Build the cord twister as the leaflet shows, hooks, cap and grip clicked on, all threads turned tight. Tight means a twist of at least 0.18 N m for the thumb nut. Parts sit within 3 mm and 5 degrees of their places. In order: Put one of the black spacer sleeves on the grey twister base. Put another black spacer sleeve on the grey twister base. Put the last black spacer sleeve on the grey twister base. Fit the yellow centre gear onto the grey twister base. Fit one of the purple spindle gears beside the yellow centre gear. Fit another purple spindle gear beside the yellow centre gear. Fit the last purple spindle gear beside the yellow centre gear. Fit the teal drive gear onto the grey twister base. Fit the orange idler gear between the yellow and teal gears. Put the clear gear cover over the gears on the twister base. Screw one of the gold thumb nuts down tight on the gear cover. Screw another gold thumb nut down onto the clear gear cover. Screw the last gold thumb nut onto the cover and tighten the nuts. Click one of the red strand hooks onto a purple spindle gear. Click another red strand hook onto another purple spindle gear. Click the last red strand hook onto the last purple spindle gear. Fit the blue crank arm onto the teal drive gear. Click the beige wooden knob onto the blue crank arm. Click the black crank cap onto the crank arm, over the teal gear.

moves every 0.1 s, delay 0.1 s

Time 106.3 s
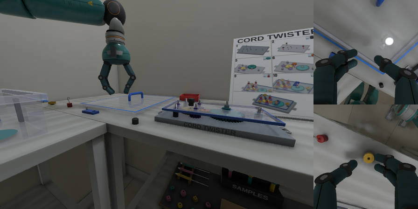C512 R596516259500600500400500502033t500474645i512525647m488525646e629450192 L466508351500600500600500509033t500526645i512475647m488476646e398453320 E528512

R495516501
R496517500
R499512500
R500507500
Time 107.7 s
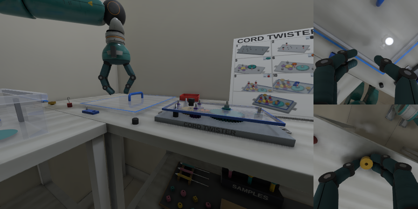C512 R595522259500600500400500502020t500481645i512517647m488519646e630452194 L466508351500600500600500509033t500526645i512475647m488476646e398453320 E528512

Ri500501500m500496500
Rt500502499i500498499m500499500
Rt500507498i500496498m500499499
R500500500t500508498i500495499m500499499
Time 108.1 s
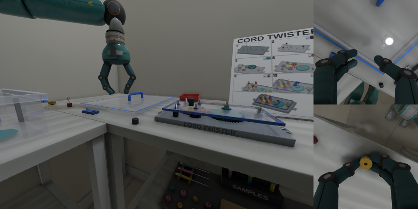C512 R595522259500600500400500502019t500480645i512517647m488516647e630452194 L466508351500600500600500509033t500526645i512475647m488476646e398453320 E528512

R499495501t500506499i500496499m500498499
R497488502500499500500i500495499m500496499
R491479506500493500500t500505498i500494498e499493509
R483472512500485500500t500506498e499490519
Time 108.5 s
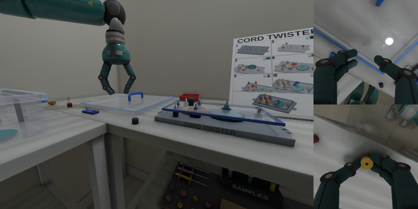C512 R594519260500600500400500500017t500483645i512516647m488517646e630451195 L466508351500600500600500509033t500526645i512475647m488476646e398453320 E528512

R472470520499477500500i500494498m500496499e500492535
R462473526499471500500
R455481531500469500500
R452489533500468501500t500507498i500493498m500495498
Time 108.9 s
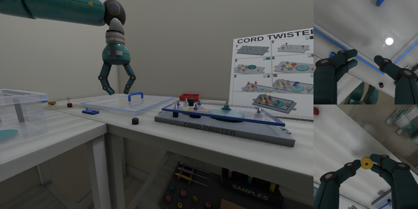C512 R581507269501600500406500465016t500483645i512516647m488516646e628448215 L466508351500600500600500509033t500526645i512475647m488476646e398453320 E528512

R450496534500468501500t500508497m500494498
R450499533500469500500i500492498e477500562
R450500534500469500500e471499559
R451500534500469500500e467502555
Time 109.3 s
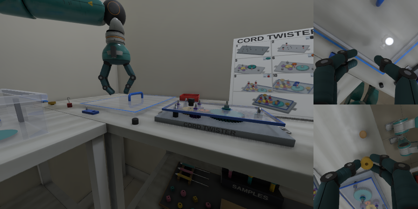C512 R562505281500600499428500430016t500483645i512516647m488516646e622449236 L466508351500600500600500509033t500526645i512475647m488476646e398453320 E528512

R451501533500468500500e465505550
R451500533501468501500e460505546
R451500534501468501500e457505542
R451500533501469500500e456505537
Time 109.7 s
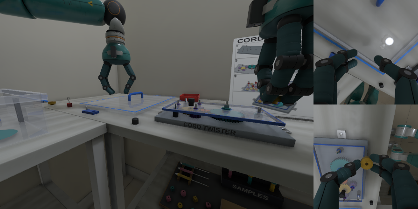C512 R542505296500600499468499405016t500483645i512516647m488516646e606450259 L466508351500600500600500509033t500526645i512475647m488476646e398453320 E528512

R451501533501469500500e453504533
R453502532501468500500e453505528
R460504528500468500500e457506522
R468506522500469500500e464506516
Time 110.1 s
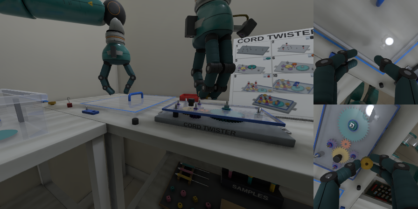C512 R521506310500600500514500401016t500483645i512516647m488516646e586452274 L466508351500600500600500509033t500526645i512475647m488476646e398453320 E528512

R478508515501474501500
R486508509501481501500
R494505505501490500500
hold
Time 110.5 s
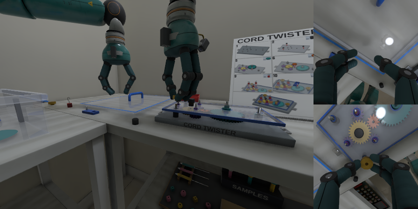C512 R510509317500600500550500413016t500483645i512516647m488516646e575455279 L466508351500600500600500509033t500526645i512475647m488476646e398453320 E528512

hold
hold
hold
R500501500500500498500t500509497i500491497m500494498
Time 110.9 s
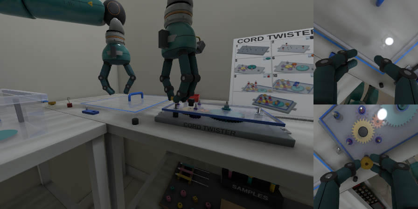C512 R510509318500600500552500415016t500483645i512516647m488516646e574455280 L466508351500600500600500509033t500526645i512475647m488476647e398453320 E528512

R500502500500500497500m500493498
R499503500t500510496i500491496
R500505500500500499500
R500507500
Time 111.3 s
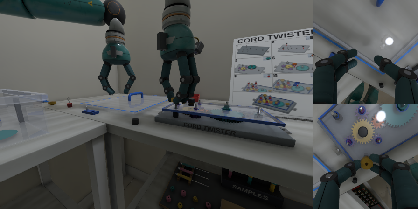C512 R510510318503600500553499415015t500483645i512515647m488516646e573455280 L466508351500600500600500509033t500526645i512475647m488476646e398453320 E528512

R500506500i500491497
R500504500
R500503500500504500500
R500501500500523500500
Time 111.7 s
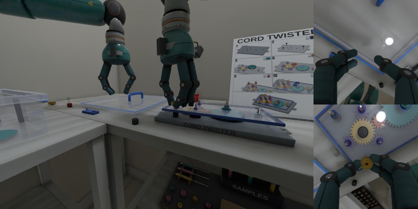C512 R510512318503600500552498415015t500483645i512516646m488516646e573456280 L466508351500600500600500509033t500526645i512475647m488476646e398453320 E528512

R500500500500544500500e498495500
R500501500500555500500
R500500500500557500500
R500500499500557501500e501495499 Le500500500
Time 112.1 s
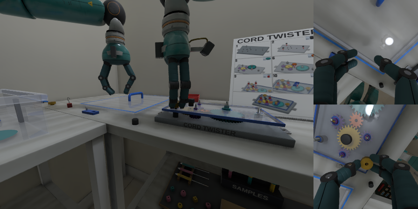C512 R510513318503600498491498400015t500483645i512516646m488515646e572455280 L466508351500600500600500509033t500526645i512475647m488476647e398453320 E528512

R500500499500557501500
R500500499500558500500
R500500500500557500500e502494498
R499500500500557500500
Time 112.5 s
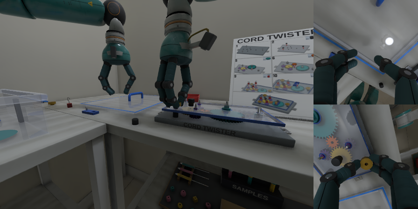C512 R510513318501600496420498440015t500483645i512515646m488515646e573454280 L466508351500600500600500509033t500526645i512475647m488476646e398453320 E528512

R499500499500558501500e503493498
R499500499500558501500
R499500500500557500500e502490497
R499500500500557500500
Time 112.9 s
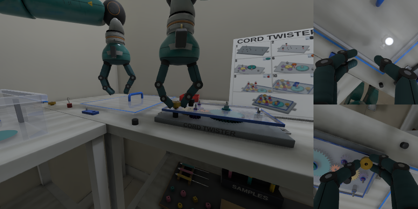C512 R510513318497600497405498531015t500483645i512515646m488515646e574450278 L466508351500600500600500509033t500526645i512475647m488476646e398453320 E528512

R499500500501557500500
R499500500501558501500e501490497
R498500500501557501500
R498499501500557501500e497487497
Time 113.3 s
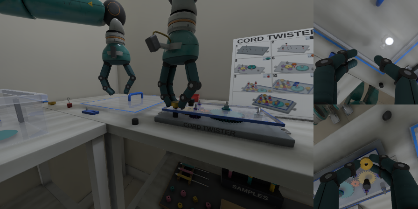C512 R510513317497600501460498591015t500482645i512515646m488515646e575445277 L466508351500600500600500509033t500526645i512475647m488476646e398453320 E528512

R498499501500557501500
R498499501500557500500e494484496
R498499501501558500500
R498499501501557500500
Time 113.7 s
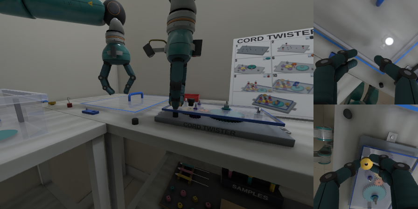C512 R510513317498600502531499595015t500482645i512515646m488515646e573441276 L466508351500600500600500509033t500526645i512475647m488476647e398453320 E528512

R498499501501557501500e492487497
R498499502501557501500
R499499502500558500500e488485496
R499499502500558501500
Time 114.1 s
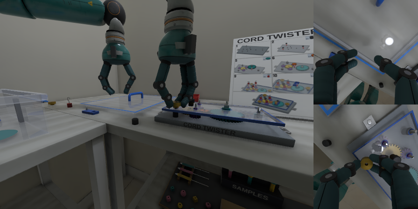C512 R510513317501600503592498540015t500483645i512515647m488515646e570436275 L466508351500600500600500509033t500526645i512475647m488476646e398453320 E528512

R499499502501553500500
R499499501501534500500
hold
R500499501500502500500
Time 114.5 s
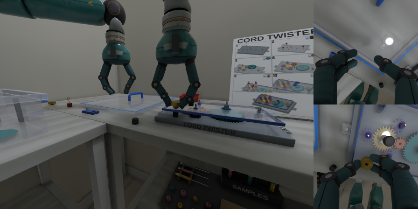C512 R510513318503600503598498479015t500483645i512515647m488516646e566431274 L466508351500600500600500509033t500526645i512475647m488476647e398453320 E528512

hold
Rt500507498i500493498m500494498
R500499501500499500500t500502499i500498499m500498499
R500499501500498500500t500499500i500501500m500501500
R500500501500496500500t500498500i500502500m500502500
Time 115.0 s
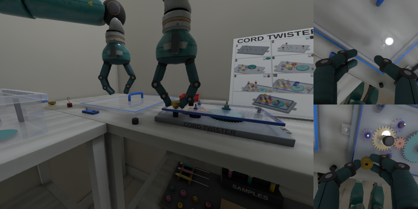C512 R510513318503600502598498480017t500483645i512516647m488516646e566431274 L466508351500600500600500509033t500526645i512475647m488476646e398453320 E528512

R500500500500490500500t500497500i500503500m500503500e501499499
R501500500500472500500t500497500
R501500500500453500500t500498500m500502500
R501501500500443500500e512512503
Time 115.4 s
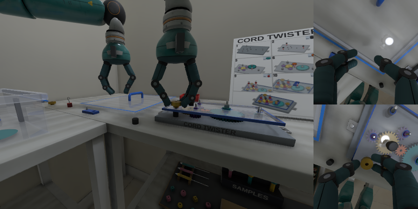C512 R510512318502600503600498509023t500480645i512519647m488520647e567432274 L466508351500600500600500509033t500526645i512475647m488476646e398453320 E528512

R500501499500441499500i500502500
R500500499500440499500
R501500500500440500500t500499500e510514503
R501500500500441500500
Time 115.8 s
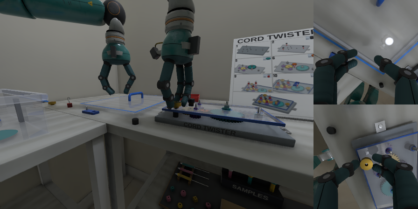C512 R510513318499600503557498582025t500479645i512521647m488520647e572438275 L466508351500600500600500509033t500526645i512475647m488476646e398453320 E528512

R500501500500441500500
R500501500500441499500e504513503
R501500500500441499500
R500500500500441500500
